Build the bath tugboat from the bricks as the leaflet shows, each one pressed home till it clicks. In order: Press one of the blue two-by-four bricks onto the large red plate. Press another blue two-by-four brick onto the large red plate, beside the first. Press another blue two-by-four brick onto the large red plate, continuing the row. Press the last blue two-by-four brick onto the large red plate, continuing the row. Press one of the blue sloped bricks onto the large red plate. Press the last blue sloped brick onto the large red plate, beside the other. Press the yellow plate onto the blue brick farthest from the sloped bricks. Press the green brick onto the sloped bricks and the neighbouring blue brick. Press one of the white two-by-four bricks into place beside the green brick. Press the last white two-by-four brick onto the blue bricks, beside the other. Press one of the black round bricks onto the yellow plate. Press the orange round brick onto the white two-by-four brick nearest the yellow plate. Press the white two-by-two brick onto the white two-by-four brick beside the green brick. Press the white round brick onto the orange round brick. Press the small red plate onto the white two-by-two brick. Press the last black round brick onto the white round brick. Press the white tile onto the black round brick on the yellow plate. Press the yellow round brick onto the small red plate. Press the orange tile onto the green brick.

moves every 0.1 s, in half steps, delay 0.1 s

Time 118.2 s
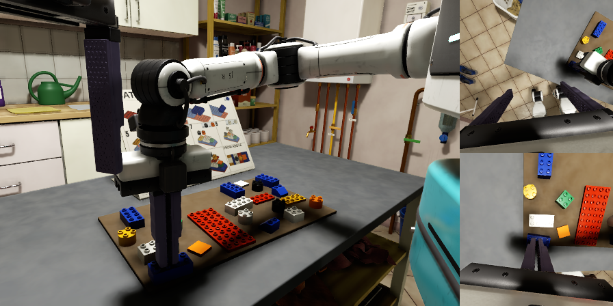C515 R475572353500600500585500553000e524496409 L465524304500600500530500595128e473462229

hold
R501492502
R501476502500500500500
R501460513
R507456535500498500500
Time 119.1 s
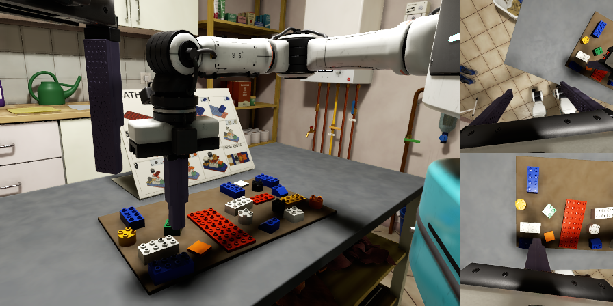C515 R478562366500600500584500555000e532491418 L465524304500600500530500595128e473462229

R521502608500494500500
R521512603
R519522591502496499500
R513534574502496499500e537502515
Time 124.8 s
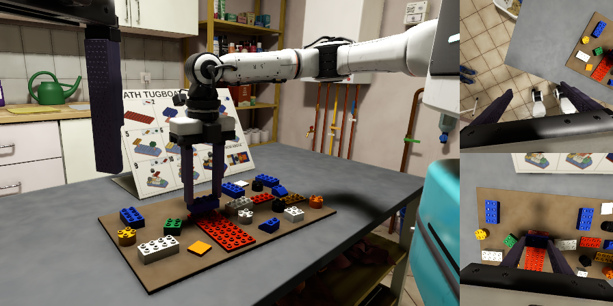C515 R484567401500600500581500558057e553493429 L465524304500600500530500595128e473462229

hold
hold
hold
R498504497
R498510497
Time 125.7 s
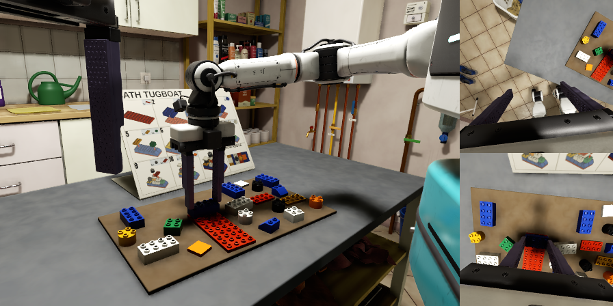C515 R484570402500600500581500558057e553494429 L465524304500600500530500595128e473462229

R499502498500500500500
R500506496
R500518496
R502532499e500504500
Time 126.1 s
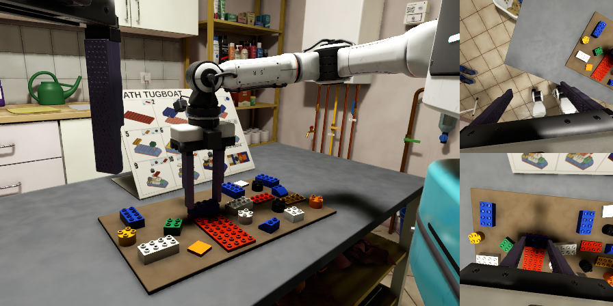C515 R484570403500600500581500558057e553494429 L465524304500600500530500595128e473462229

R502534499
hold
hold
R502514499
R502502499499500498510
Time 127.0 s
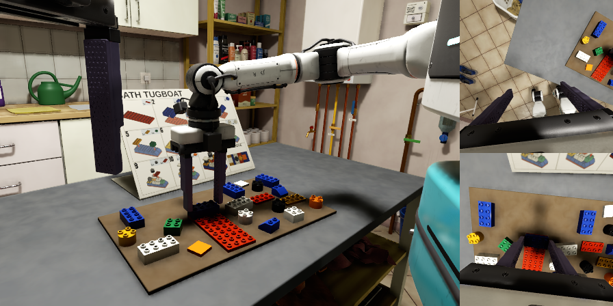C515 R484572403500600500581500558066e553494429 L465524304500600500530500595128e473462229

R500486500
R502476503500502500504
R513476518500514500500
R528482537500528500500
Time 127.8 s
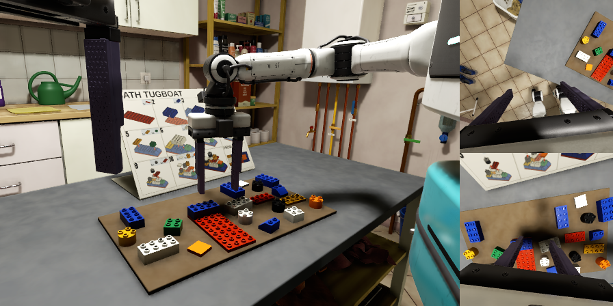C515 R493566414500600500595500531070e565492433 L465524304500600500530500595128e473462229

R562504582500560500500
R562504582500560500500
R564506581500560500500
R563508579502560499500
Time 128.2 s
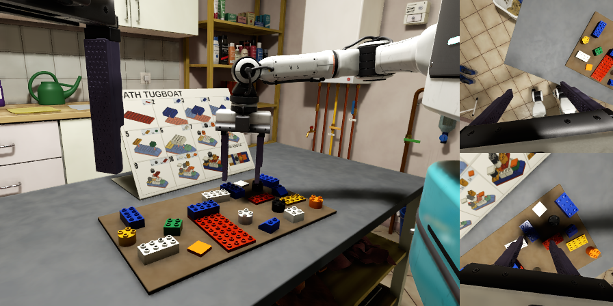C515 R506567432499600500599500486070e581491434 L465524304500600500530500595128e473462229

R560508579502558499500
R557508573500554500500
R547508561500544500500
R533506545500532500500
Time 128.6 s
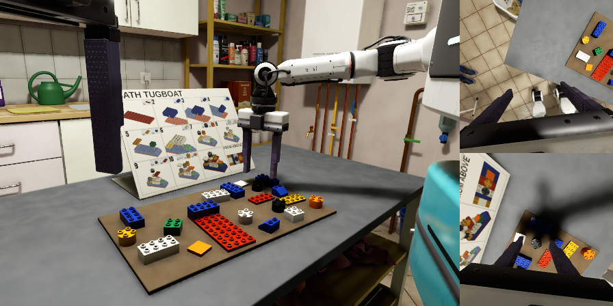C515 R519568449500600500583500445070e592491433 L465524304500600500530500595128e473462229

R520506526502520499500
R510506513502510499500
hold
hold
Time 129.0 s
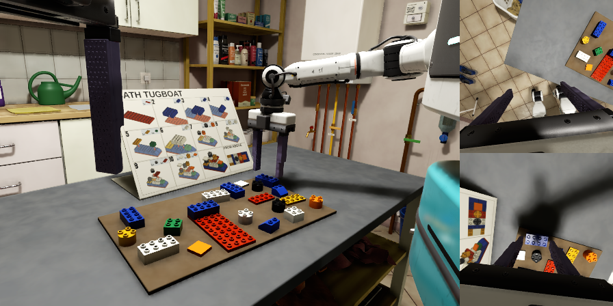C515 R524570456500600500572500431070e595491433 L465524304500600500530500595128e473462229

hold
R499510498
R499520498
R500518500
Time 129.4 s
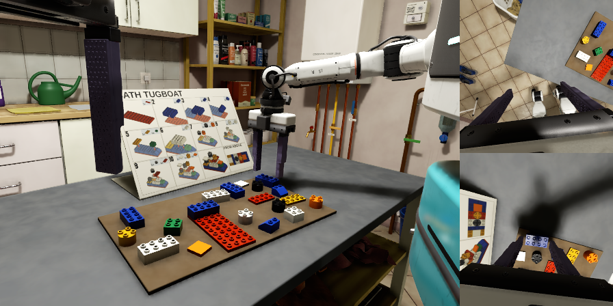C515 R524571456500600500572500431070e595491433 L465524304500600500530500595128e473462229

R500508500
hold
hold
R500500500500500500460
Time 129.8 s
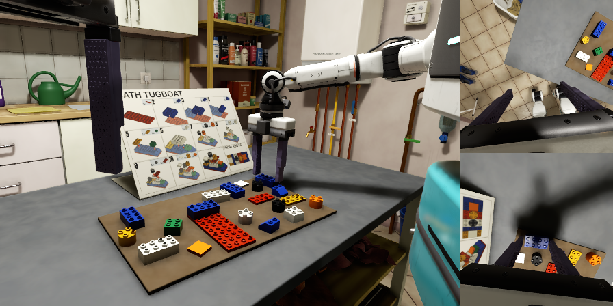C515 R524573456500600500573500431070e595491433 L465524304500600500530500595128e473462229

R500500500500500500460
R500500500500500500460
R500500500500500500460
R500502500500500500490
R500500500500500500490
R500492500500500500490
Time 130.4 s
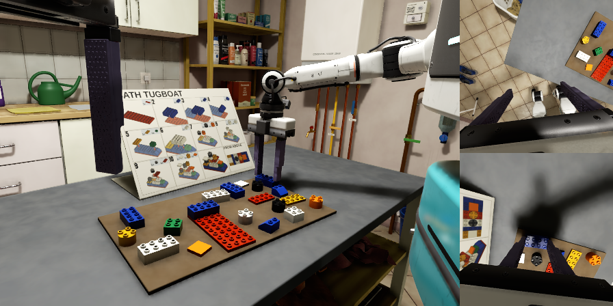C515 R524573456500600500573500431057e595491433 L465524304500600500530500595128e473462229

R499474498500498500500
R491454484500490500500
R479438464500476500500
R464440438499460498500
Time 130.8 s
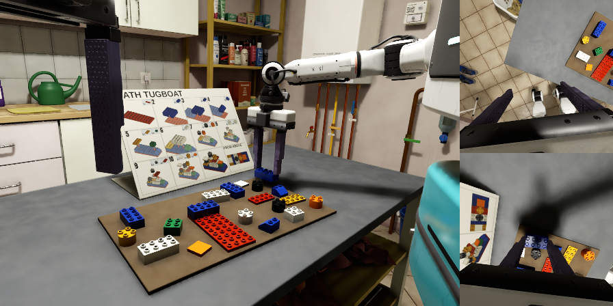C515 R523566454500600500576501435057e595490433 L465524304500600500530500595128e473462229

R447456410499442498500e466494509
R437474396500432500500e451494508
R434488391500428500500e440496508
R434498388497428499500e430500506
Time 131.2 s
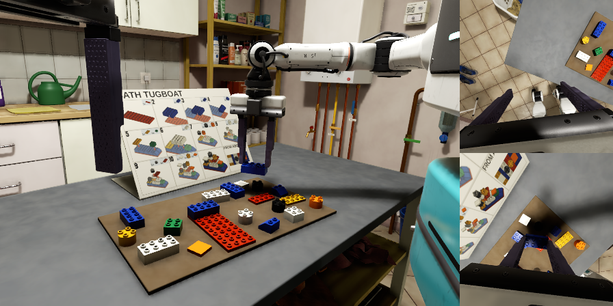C515 R512557434500600501597500475057e588489434 L465524304500600500530500595128e473462229

R434506388497428499500e422500502
R435512392498428501500
R437518396498432501500
R446522409498440501500
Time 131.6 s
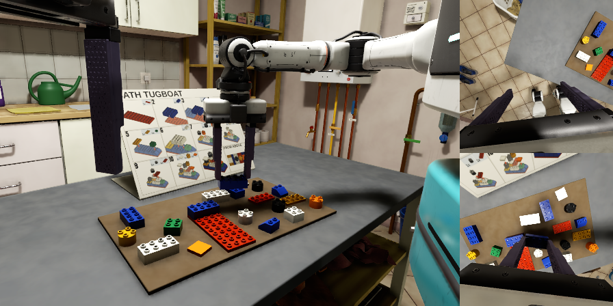C515 R498559410500600500596500529057e571489434 L465524304500600500530500595128e473462229

R458526428500454500500
R472528452500468500500
R483532475498482501500
R492526491
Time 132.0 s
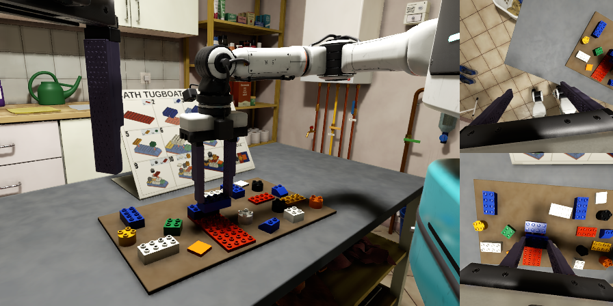C515 R490565396501600500582499557057e556492430 L465524304500600500530500595128e473462229

R499518498
R500508500
hold
R500500500
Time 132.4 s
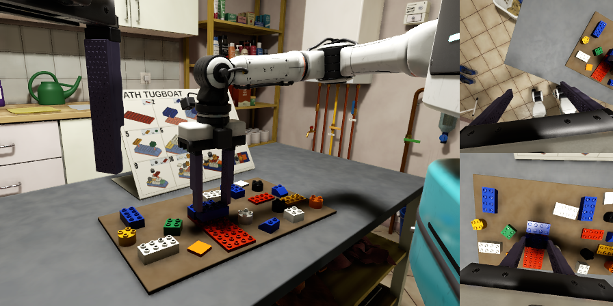C515 R489568395500600500581500558057e555494430 L465524304500600500530500595128e473462229

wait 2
R498508504
R496514505
R498512504
R500508504
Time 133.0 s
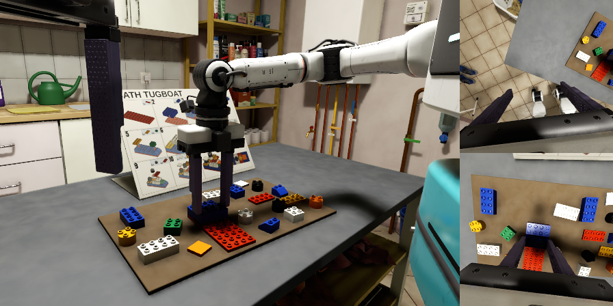C515 R488570396500600500581500558057e555494430 L465524304500600500530500595128e473462229

R499504505
hold
R497502499
R500506496
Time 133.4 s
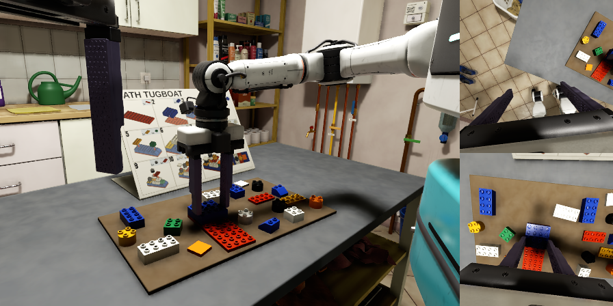C515 R488570396500600499581500558057e555495430 L465524304500600500530500595128e473462229

R501518497
R500532500
R500534500
hold
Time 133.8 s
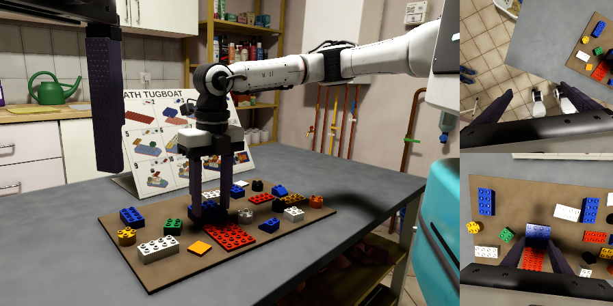C515 R488571396500600500581500558057e555495430 L465524304500600500530500595128e473462229

hold
R500512500
R500502500500500500510
R500500500500500500509
hold
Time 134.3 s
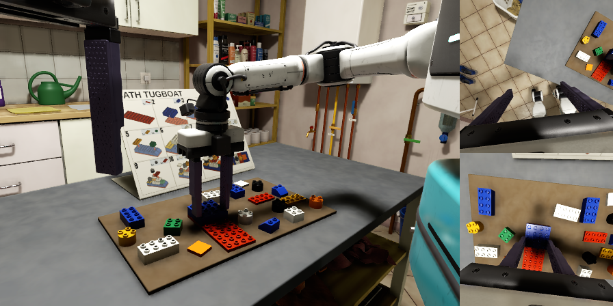C515 R488572396500600500581500558057e555495430 L465525304500600500530500596128e473462229

hold
hold
hold
R499496498
R500486500
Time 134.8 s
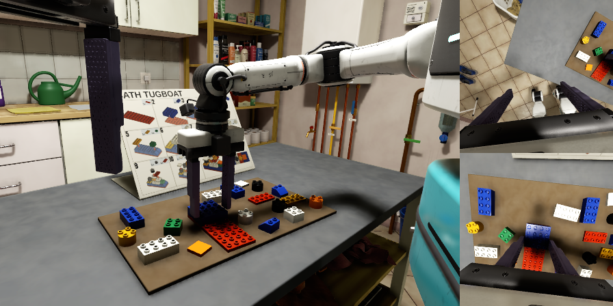C515 R488572396500600500581500558066e555495430 L465524304500600500530500595128e473462229

R500474504500504500504
R506476518500518500500e509484504
R511484531500534500500
R515492549500554500500
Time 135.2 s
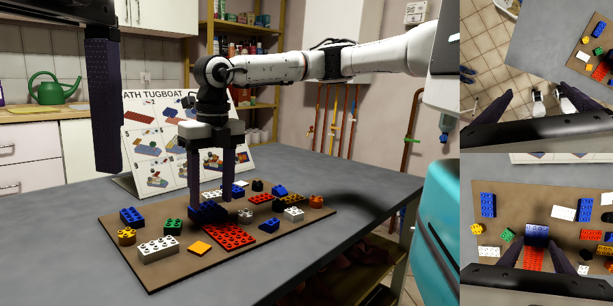C515 R488568397500600500583500556066e556493430 L465524304500600500530500595128e473462229

R519496563500568500500
R521500571500576500500
R521504571500578500500
R521506571500578500500
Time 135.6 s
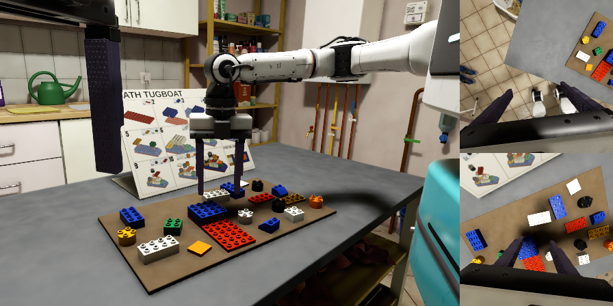C515 R492566411500600500600500508070e564492432 L465524304500600500530500595128e473462229

R521506571500576500500
R520508570500574500500
R518508566500570500500
R515508554500558500500
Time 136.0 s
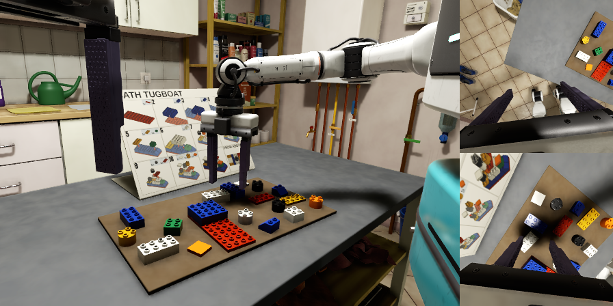C515 R497568426500600500588500452070e571493434 L465524304500600500530500595128e473462229

R512508540502542499500
R507508524502526499500
R503506512501512502500
R500502504501504502500
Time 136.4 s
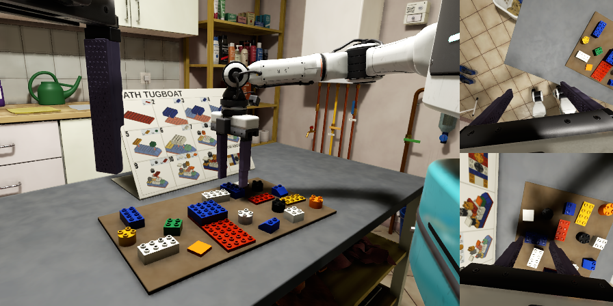C515 R499569435500600500567499426070e574493434 L465524304500600500530500595128e473462229

R500500500
hold
hold
R500510500
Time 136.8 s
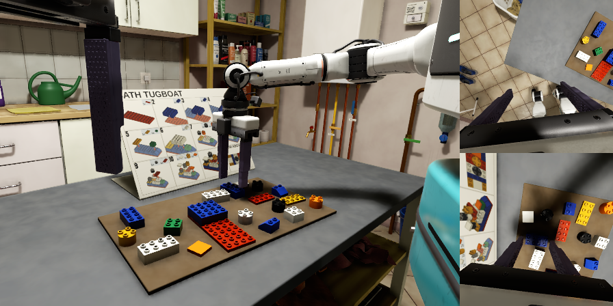C515 R499570436500600500565500424070e574493434 L465524304500600500530500595128e473462229

R500520500
R502518499e496496500
R500508500
hold
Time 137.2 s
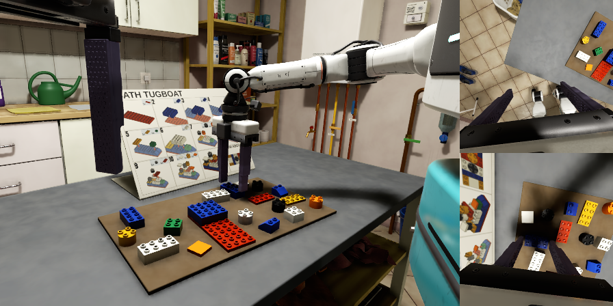C515 R499573436500600500565500424070e574493434 L465524304500600500530500595128e473462229

R500502500
hold
hold
R500500500500500500460
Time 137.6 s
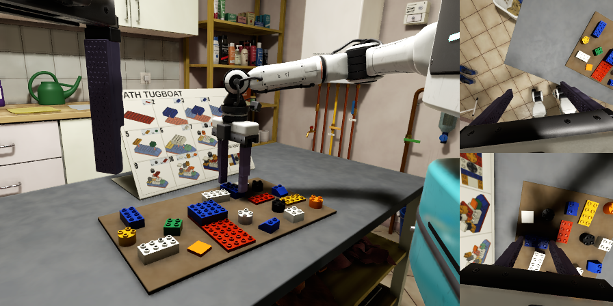C515 R499573436500600500565500424070e574493434 L465524304500600500530500595128e473462229

R500500500500500500460
R500500500500500500460
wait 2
R500500500500500500460
R500498500500500500490
R500486500500500500490
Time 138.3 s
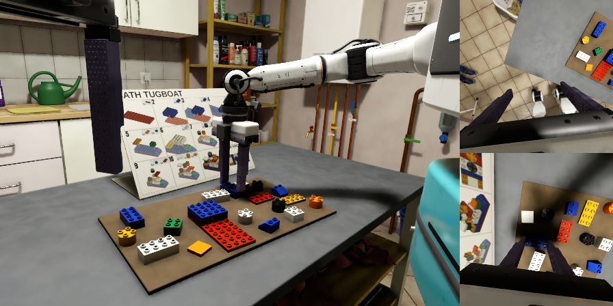C515 R499573436500600500565500424057e574493434 L465524304500600500530500595128e473462229

R500472500500500500490
R500464493500494500500
R499462482500484500500
R496464461499466498500
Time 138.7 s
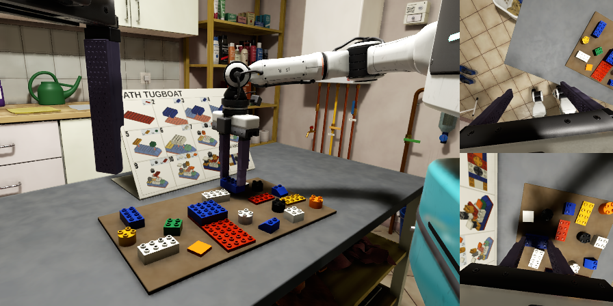C515 R499569436500600500566500425057e574492434 L465524304500600500530500595128e473462229

R492466440499446498500
R490470423500430500500
R488472417500424500500
R490478416499422498500
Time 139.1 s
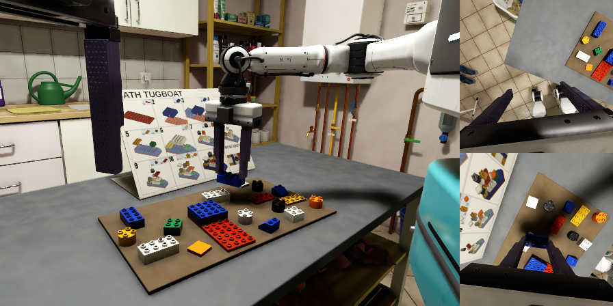C515 R498560423500600500590501455057e573490434 L465524304500600500530500595128e473462229

R489484414499422498500
R489492414499424498500e463492496
R490500416500426500500
R491510424498432501500
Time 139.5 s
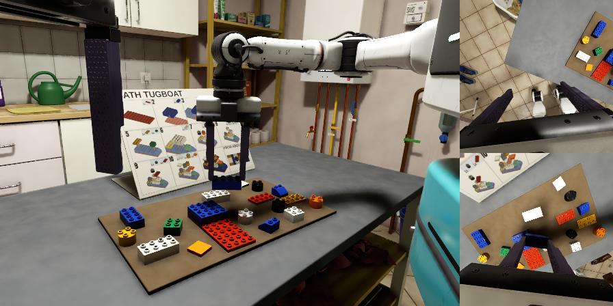C515 R496557404500600501599500513057e565490433 L465524304500600500530500595128e473462229

R492524435497440499500
R494544455499458498500
R497556471500474500500
R499542487498488501500
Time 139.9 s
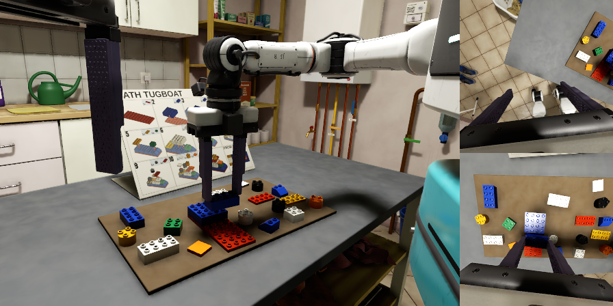C515 R494562390501600500584499554057e557491431 L465524304500600500530500595128e473462229

R500520496498496501500
R500506500
hold
hold
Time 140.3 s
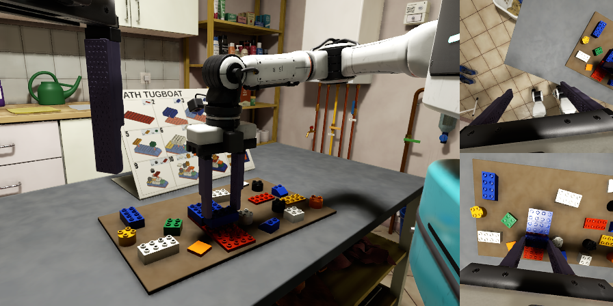C515 R494568389500600500581500559057e556494430 L465524304500600500530500595128e473462229

R497508502
R493514504
R496512505
R500508504
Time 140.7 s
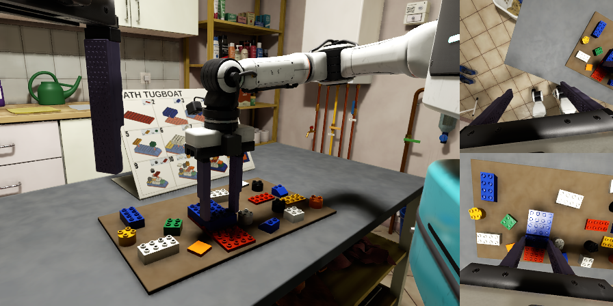C515 R493570389500600500581500559057e556494430 L465524304500600500530500595128e473462229

R500504504
R499502505
R498504501
R500504496
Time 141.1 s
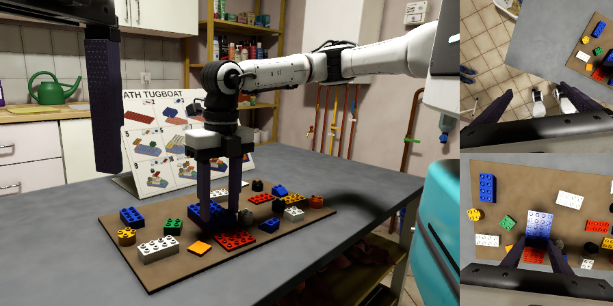C515 R493571390500600499581500559057e556495430 L465524304500600500530500595128e473462229

R501518497
R502530499
R502532499
R502528499
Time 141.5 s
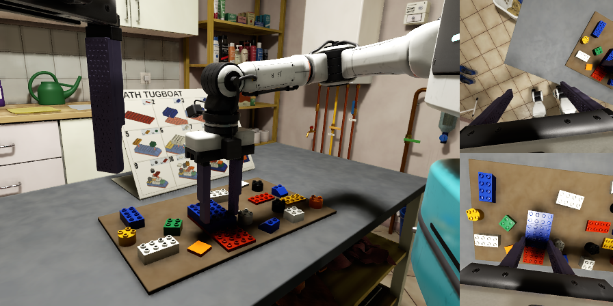C515 R493572390500600500581500559057e556495430 L465524303500600500530500595128e473462229

hold
hold
R502514499
R502502499500500500510
R502500499500500500509
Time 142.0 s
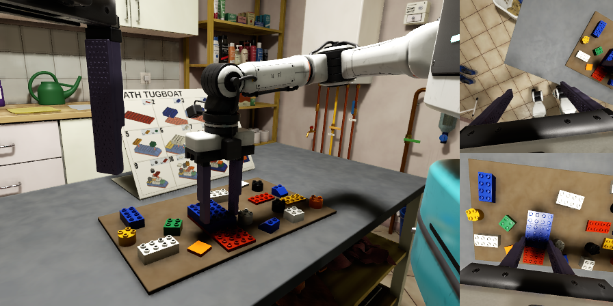C515 R493572390500600500581500559057e556495430 L465525304500600500530500595128e473462229

hold
hold
R497496499
R497486499500502500500
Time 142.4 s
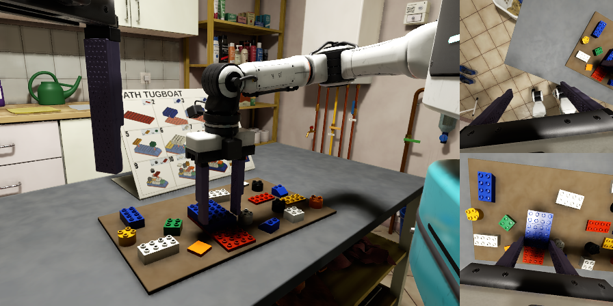C515 R493572390500600500581500559066e556495430 L465524304500600500530500595128e473462229

R496474500500504500504
R485474502500516500500
R469482502500530500500
R451492503500546500500
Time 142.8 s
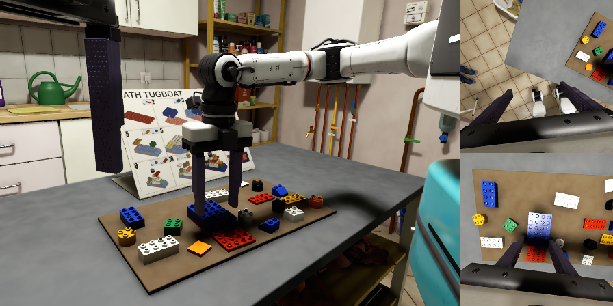C515 R492567390500600500584500554066e555494430 L465524304500600500530500595128e473462229

R438496504500560500500e455494482
R431498505500566500500
R430500506500568500500
R431504505500568500500
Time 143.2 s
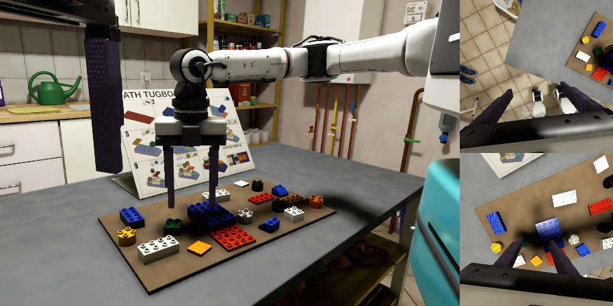C515 R477566391501600500600499509070e545493426 L465524304500600500530500595128e473462229

R430506506501568502500
R429508505501566502500
R429508505501566502500
R431508505501566502500
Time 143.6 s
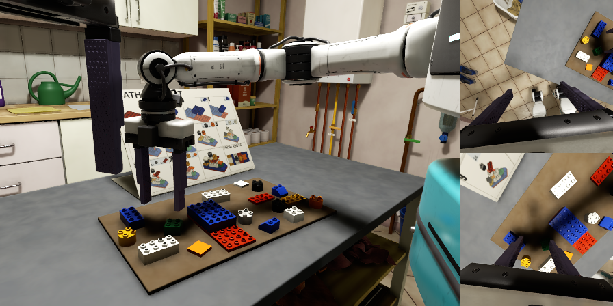C515 R462567392501600500591499459070e533495418 L465524304500600500530500595128e473462229

R436508505502562503500
R449506504502550503500
R461506504501536502500
R476506502501522502500
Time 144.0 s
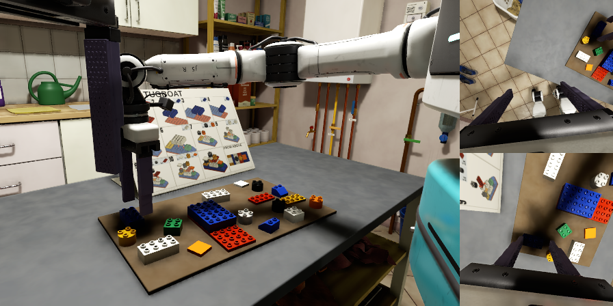C515 R450569393501600500566500425070e523496409 L465524304500600500530500595128e473462229

R489506502501510502500
R497502502
hold
hold
R500510500
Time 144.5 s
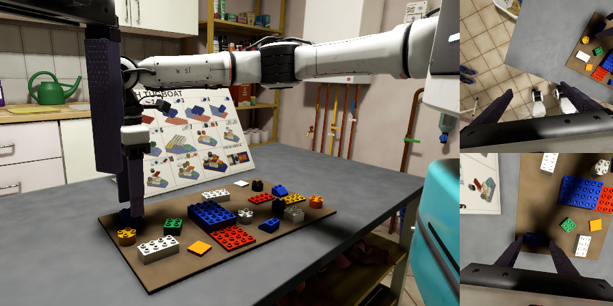C515 R447570393500600500560500420070e521496406 L465524304500600500530500595128e473462229

R500520500
R500518500
R500510500
hold
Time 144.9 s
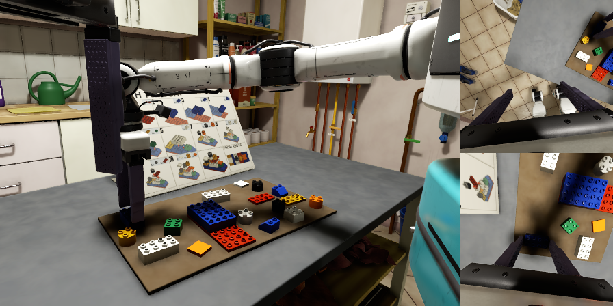C515 R447573393500600500561500420070e521498406 L465524304500600500530500595128e473462229

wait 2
R500500500500500500460
R500500500500500500460
R500500500500500500460
hold
R500500500500500500460
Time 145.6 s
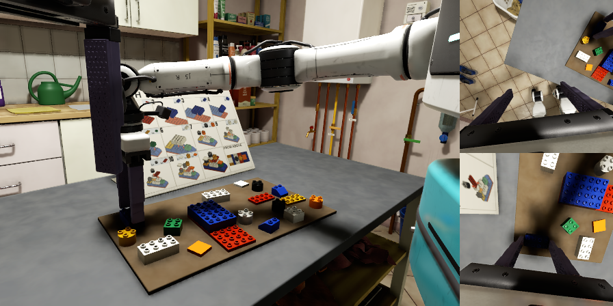C515 R447573393500600500561500421057e521498406 L465524304500600500530500595128e473462229

R500500500500500500490
R503490501500498500490
R509472499500492500490
R525458495500480500500
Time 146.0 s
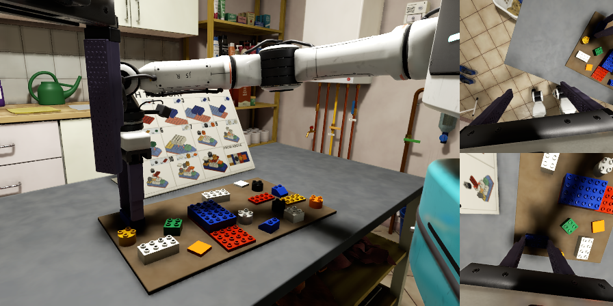C515 R448571393500600500562500421057e521498406 L465524304500600500530500595128e473462229

R547452489499462498500
R564452486499446498500
R574458484499436498500
R578466482499432498500
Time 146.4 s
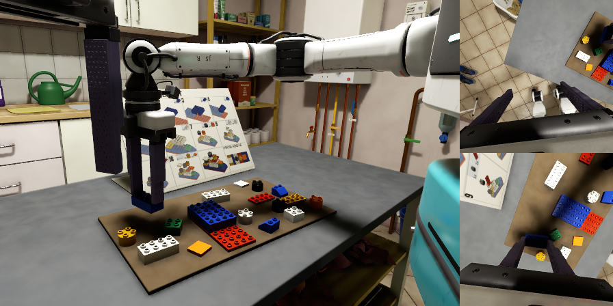C515 R456563391500600501580501440057e528493414 L465524304500600500530500595128e473462229

R579474481499432498500
R579482481499432498500
R579488484499432498500e550488531
R579494484500432496500
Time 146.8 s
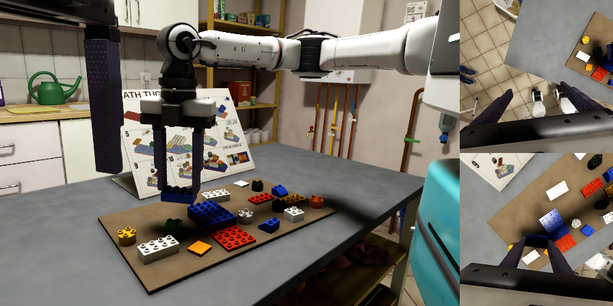C515 R476556387499600500600501493057e540491423 L465524304500600500530500595128e473462229

R579502481500432496500
R573512483499436498500
R565524485499442498500
R551538489499454498500
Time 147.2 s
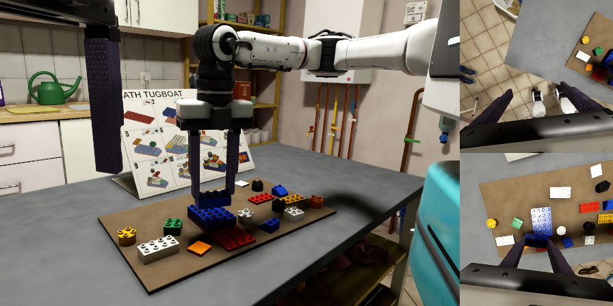C515 R492557384499600500591501541057e551490429 L465524304500600500530500595128e473462229

R534554494499470498500
R519552496499484498500
R508532498500494500500
R502512499
